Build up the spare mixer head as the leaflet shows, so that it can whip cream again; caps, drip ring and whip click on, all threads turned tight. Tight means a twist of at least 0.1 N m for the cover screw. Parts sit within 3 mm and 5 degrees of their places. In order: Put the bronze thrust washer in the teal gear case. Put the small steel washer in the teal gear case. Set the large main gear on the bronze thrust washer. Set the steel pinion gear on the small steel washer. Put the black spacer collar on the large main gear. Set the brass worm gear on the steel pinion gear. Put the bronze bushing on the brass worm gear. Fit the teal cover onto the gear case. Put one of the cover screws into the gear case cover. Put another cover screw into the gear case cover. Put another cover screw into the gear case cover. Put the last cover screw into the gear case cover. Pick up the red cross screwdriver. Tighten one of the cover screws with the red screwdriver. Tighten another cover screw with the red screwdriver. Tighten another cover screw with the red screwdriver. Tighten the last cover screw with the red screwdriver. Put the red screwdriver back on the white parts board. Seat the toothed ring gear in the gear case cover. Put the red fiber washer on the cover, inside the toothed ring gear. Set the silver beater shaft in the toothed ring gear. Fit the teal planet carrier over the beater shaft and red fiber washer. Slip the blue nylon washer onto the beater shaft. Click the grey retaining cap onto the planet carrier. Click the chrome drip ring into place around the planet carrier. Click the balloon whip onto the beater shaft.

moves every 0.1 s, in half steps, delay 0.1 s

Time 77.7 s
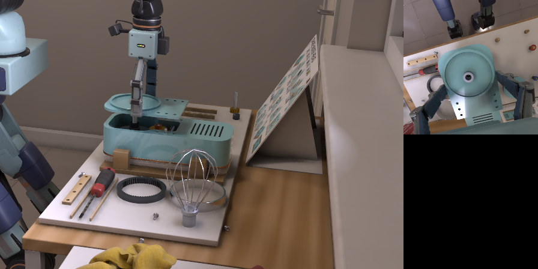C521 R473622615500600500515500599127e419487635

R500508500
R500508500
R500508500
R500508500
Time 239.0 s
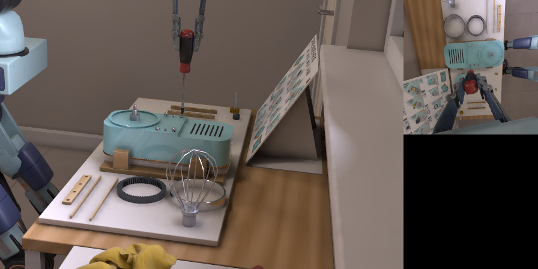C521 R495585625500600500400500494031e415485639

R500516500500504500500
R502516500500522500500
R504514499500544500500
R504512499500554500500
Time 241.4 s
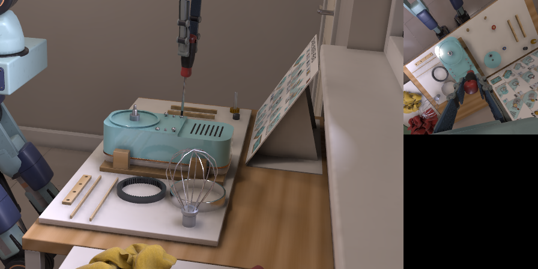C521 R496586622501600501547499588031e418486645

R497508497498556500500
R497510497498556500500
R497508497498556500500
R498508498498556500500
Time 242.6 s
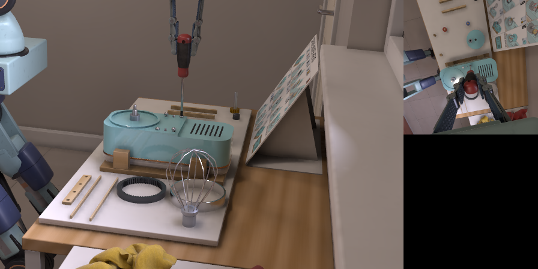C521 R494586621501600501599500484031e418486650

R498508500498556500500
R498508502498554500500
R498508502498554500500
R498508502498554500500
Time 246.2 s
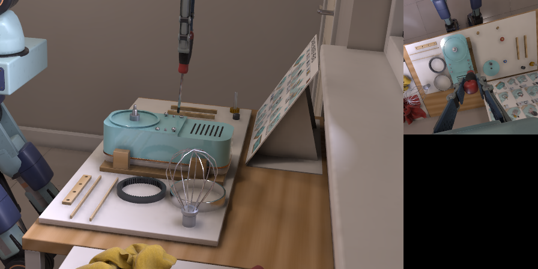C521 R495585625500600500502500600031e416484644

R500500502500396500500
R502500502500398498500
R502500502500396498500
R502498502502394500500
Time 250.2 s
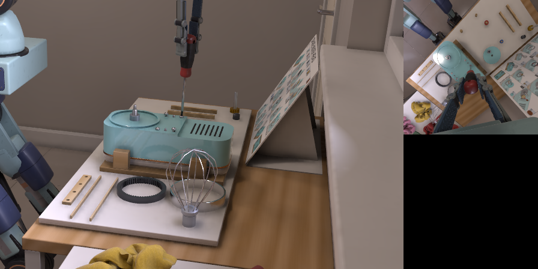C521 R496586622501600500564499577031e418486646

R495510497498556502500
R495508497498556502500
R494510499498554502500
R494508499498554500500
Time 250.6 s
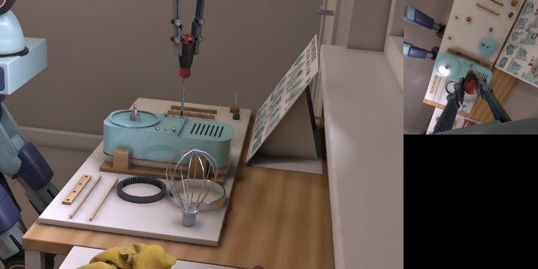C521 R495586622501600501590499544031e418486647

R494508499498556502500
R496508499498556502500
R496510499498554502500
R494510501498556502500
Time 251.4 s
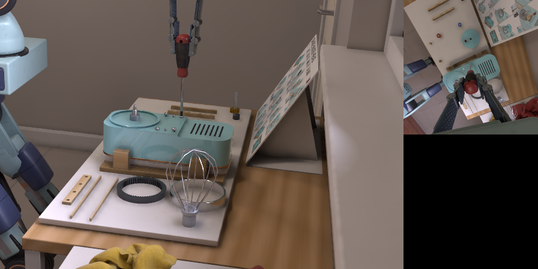C521 R494586622501600500593500464031e418486651

R497508503498556500500
R498508502498554502500
R498508502498554502500
R498510502498554500500
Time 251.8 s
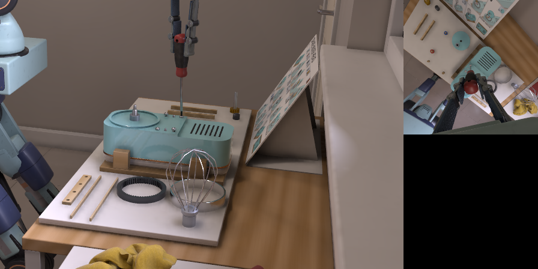C521 R493587622501600500571500430031e418486653

R498508502498556500500
R498508502500556500500
R500508502500556500500
R501508504498554500500
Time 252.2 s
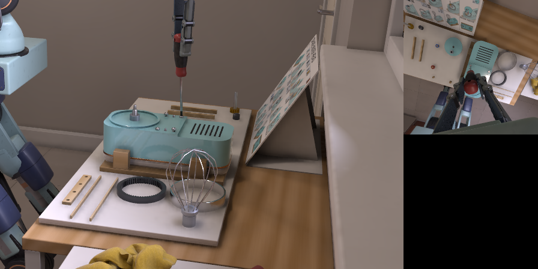C521 R493587623501600501537500407031e418486655

R501508504498552500500
R500508502498532500500
R500508498500512500500
hold
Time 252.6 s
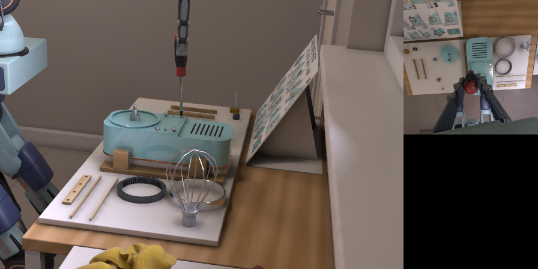C521 R493587624501600500504500400031e418487657

hold
R502496500
R504488499498492502500
R502486502498456502500
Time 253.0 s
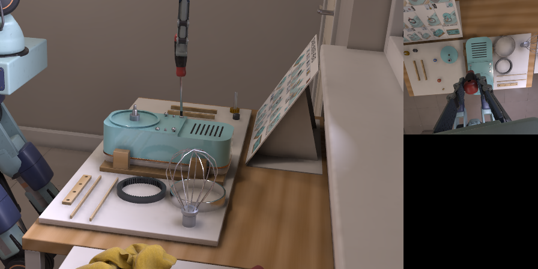C521 R493586624500600501503501400031e418487657

R502494502500418500500
R502500500502400500500
R502500502502396500500
R502500502502396500500
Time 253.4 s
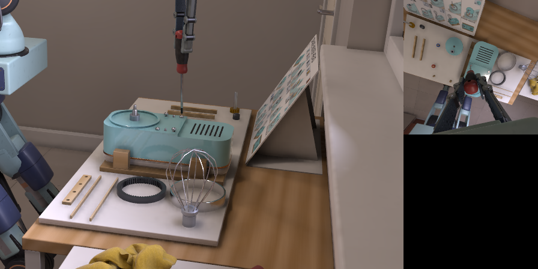C521 R493585624500600500552500415031e418486654

R500500502502398500500
R500500502502396500500
R500500502502396500500
R502500502500398500500
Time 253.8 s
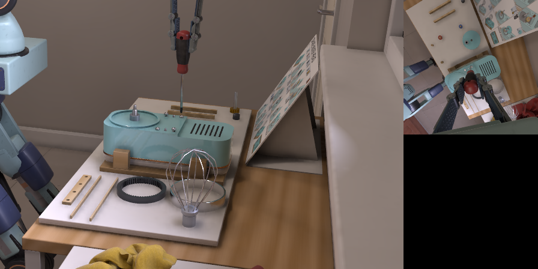C521 R494585624500600500597500478031e417485650

R502500502500396500500
R502500502502396500500
R502500502502396502500
R502500500502398500500
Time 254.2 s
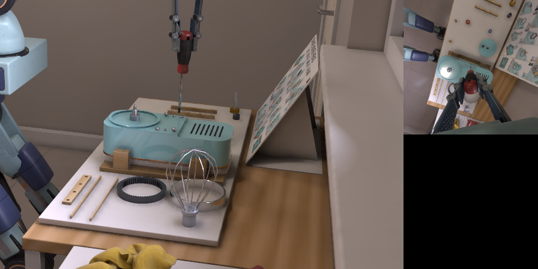C521 R494585625500600500584500554031e416485647

R500500502502396500500
R500498502502396500500
R502500502500396500500
R502500502502396500500e499502496
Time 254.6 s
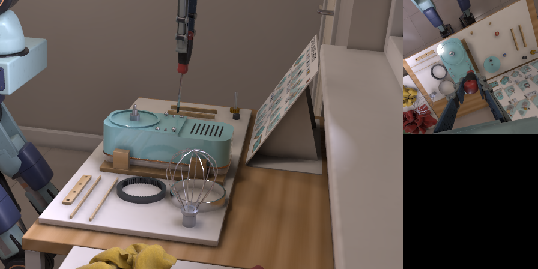C521 R495585625499600500522500598031e416485644

R500500502502396500500
R500500502502396500500
R502500500502396498500
R502500502502398498500
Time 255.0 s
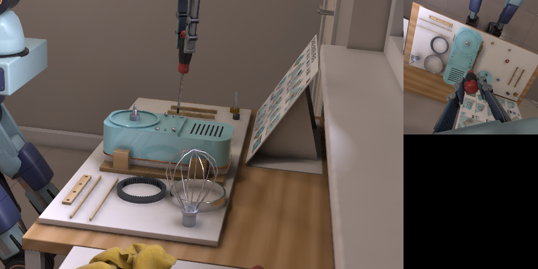C521 R495585625499600500446499584031e416485642

R500500502500396500500
R502500502500396500500
R502500502502402500500
R500500500502440500500
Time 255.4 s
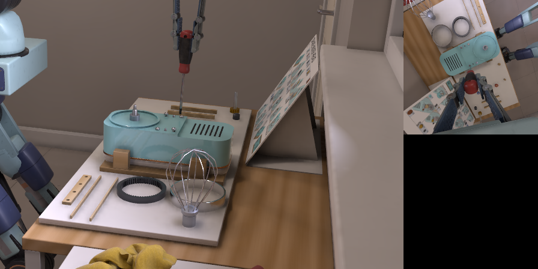C521 R495585625499600500402499521031e416485640

R500500500500478500500
R500500502
hold
hold
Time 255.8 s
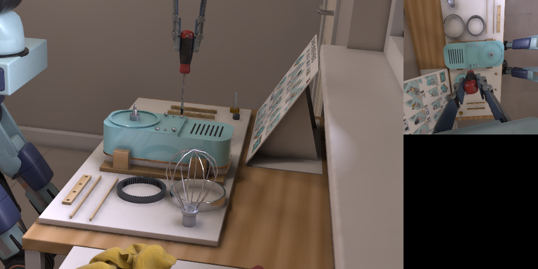C521 R496585625499600500400499494031e416485639

R500508500
R500516500500504500500
R502516500500522500500
R504512499500542500500
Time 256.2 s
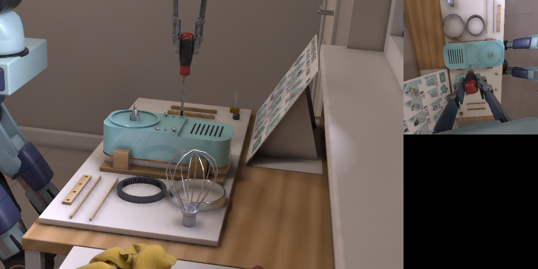C521 R496586625499600499400499495031e416485639

R506510499500552500500
R504508499500552500500
R503508497500552500500
R503508497500554500500
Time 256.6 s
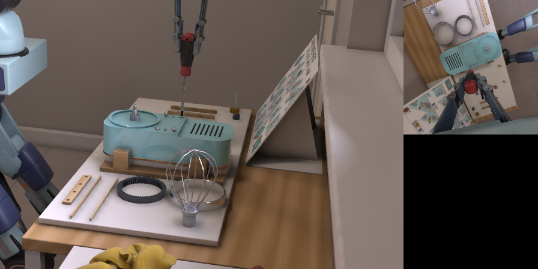C521 R496586625499600500404499529031e417486640

R503508497500552500500
R503508497500552500500
R503508497500554500500
R501508496500552500500
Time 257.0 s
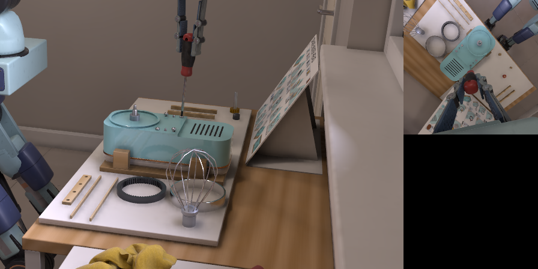C521 R497586625499600500423499564031e418486641

R501506496500552500500
R501508496498554500500
R502508498498554500500
R501508496498552500500
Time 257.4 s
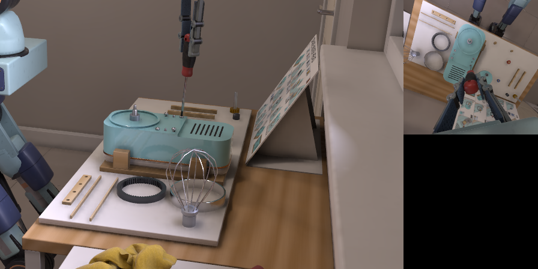C521 R497586624499600500454499589031e419486642

R499508496500552500500
R499508494500552500500
R499508496498552500500
R499508496498554500500
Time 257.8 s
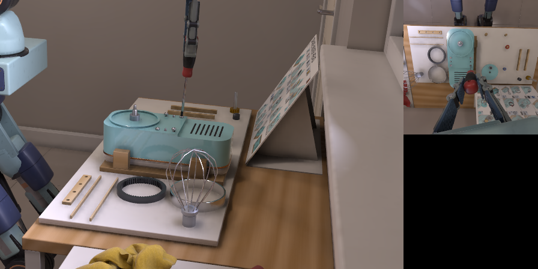C521 R497586623499600501491499600031e419486643

R499508496498554500500
R497508497498552500500
R497508497498552500500
R497508497498554500500
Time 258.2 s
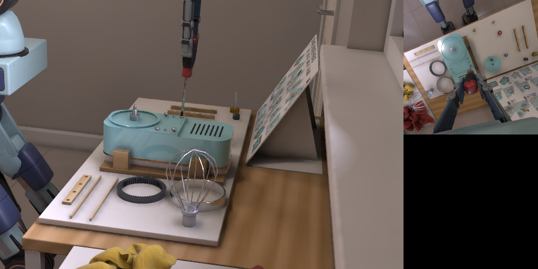C521 R497586622499600500530500595031e420487644

R497508497498554500500
R497508497498554500500
R497508497498552500500
R497508497498552500500
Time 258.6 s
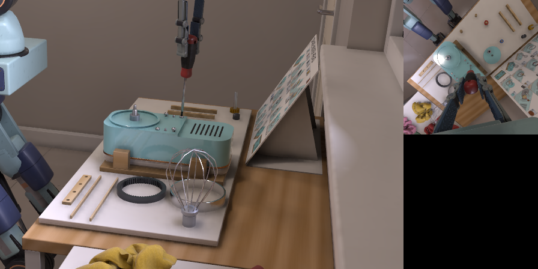C521 R496586622500600500565500576031e419486646

R497508497498554500500
R498508498498554500500
R498506498498552500500
R496506499498552500500
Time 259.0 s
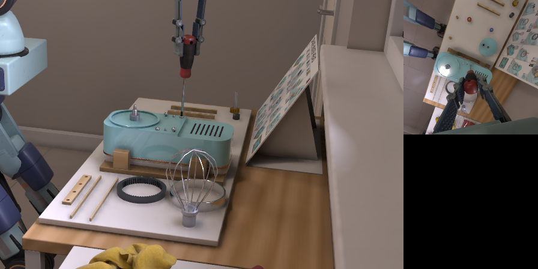C521 R496587621499600501589500545031e420487647

R496508499498552500500
R496508499498554500500
R496508501498554500500
R496508501498552500500
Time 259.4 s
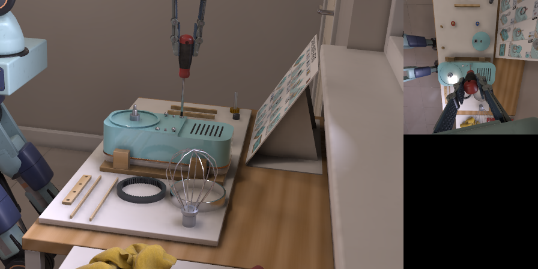C521 R495587621500600501600500508031e419486649

R498508500498552500500
R498508500498552500500
R498506500498554500500
R498506500498554500500
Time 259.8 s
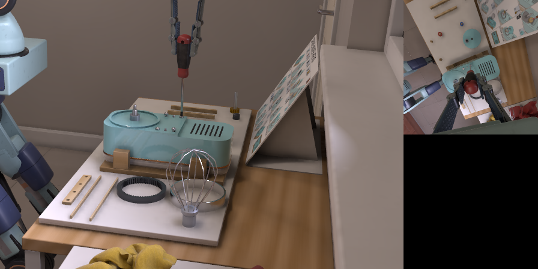C521 R494587622500600500595501469031e419486651

R498508500498554500500
R498508502498552500500
R498506502498552500500
R498508502498552500500
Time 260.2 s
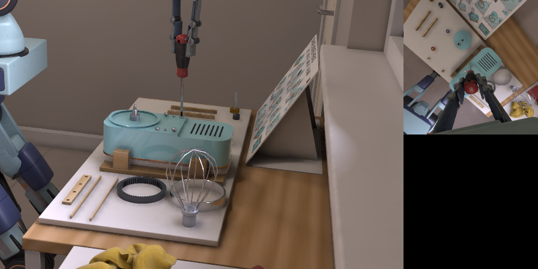C521 R494587622499600501575501434031e419487653

R498508502498554498500
R498508502498554498500
R500508502498552500500
R500508502498552500500
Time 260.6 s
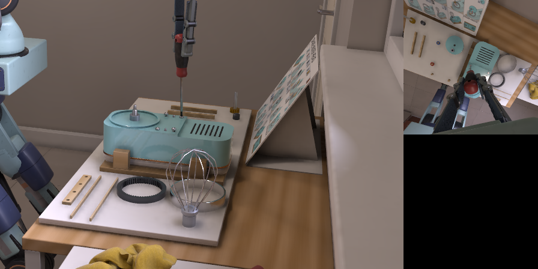C521 R493587623500600500545500410031e419487655

R500506502498552500500
R500506502498550498500
R502506502498532500500
R502506500
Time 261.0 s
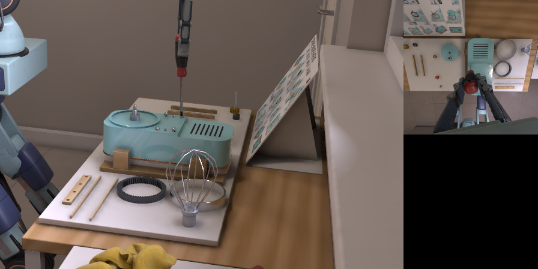C521 R493587624499600500508501400031e420488658

hold
R500506498500500498500
hold
hold
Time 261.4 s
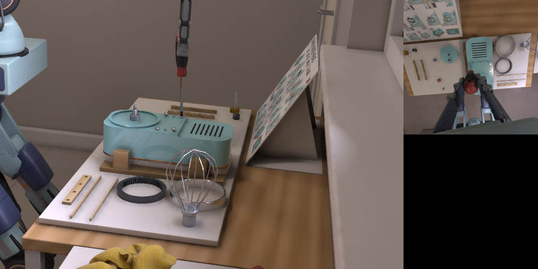C521 R493587624499600500503500400031e420488658

R502496498
R500486498500494498500
R500486498500456498500
R502494500500416500500
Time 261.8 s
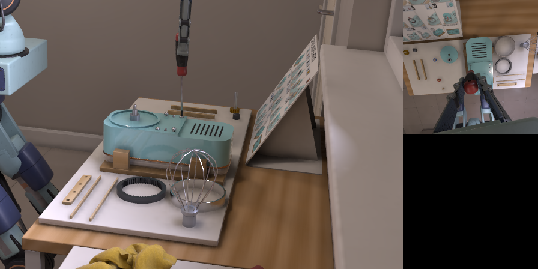C521 R493586624500600500505500400031e419487658

R506500499500400500500
R504500499502396500500
R502498500502396500500
R504500499502396500500
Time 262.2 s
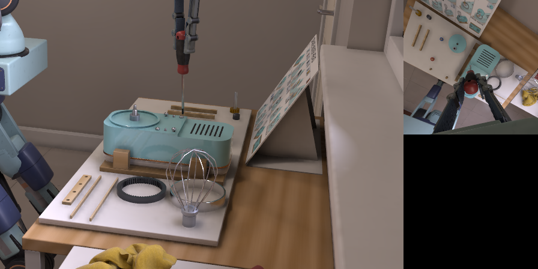C521 R494585623500600500568500427031e418486653

R504500499500396500500
R504500499500396500500
R502500502502396500500
R502500502502396500500
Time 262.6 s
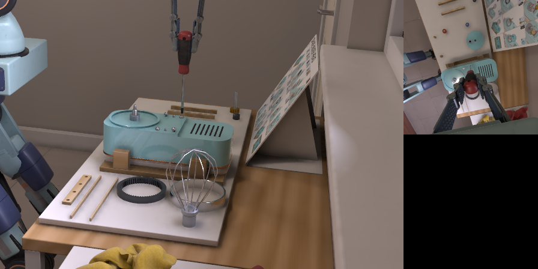C521 R495585623500600500600500497031e417486650

R504500499502396500500
R504500499500394500500
R504500499500396500500
R502500500502396498500
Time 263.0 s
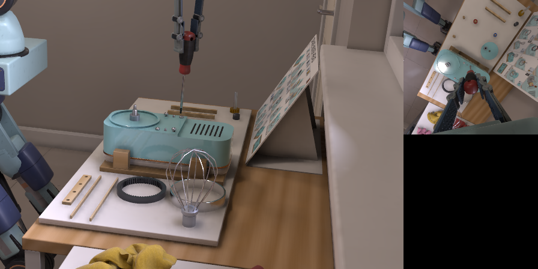C521 R495585623500600500572500569031e417485646

R502500500502396500500
R502500500500404500500
R504500499500440500500e502500500
R502498500500478500500
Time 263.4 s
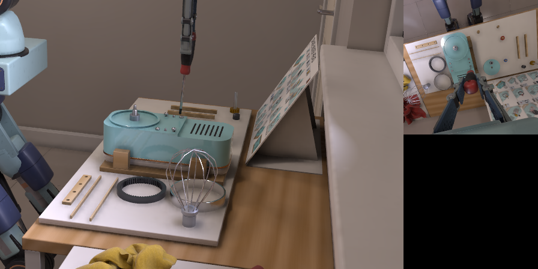C521 R496585623500600500504500600031e417485643

hold
hold
R500502500
R502506502
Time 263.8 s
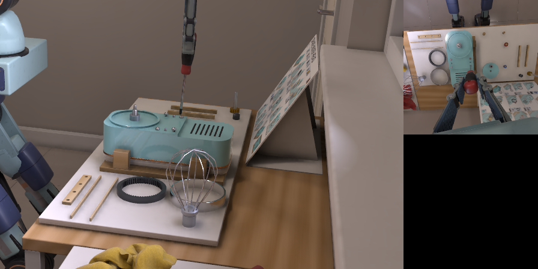C521 R496585623500600500494500600031e417485643

R506512501
R504516501
R502516500500504500500
R500516498500522500500
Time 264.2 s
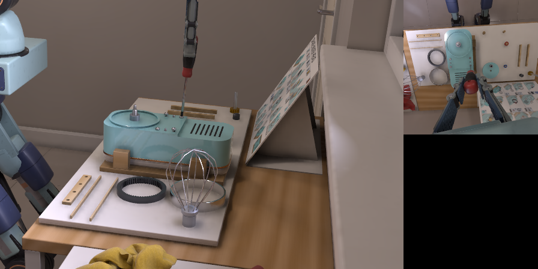C521 R497587623500600500494500600031e419486643

R500516498500542500500
R500512498500552500500
R497510497500552500500
R497510497500552500500
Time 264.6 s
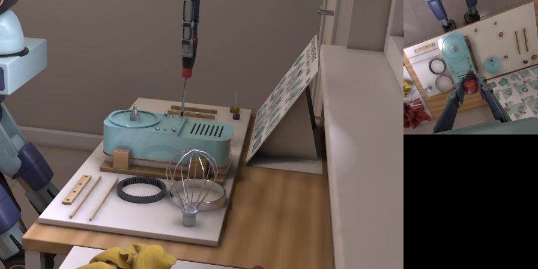C521 R497587623500600500525500597031e419486644

R498508498498552500500
R498508498498554500500
R497508497500554500500
R495508497500554500500
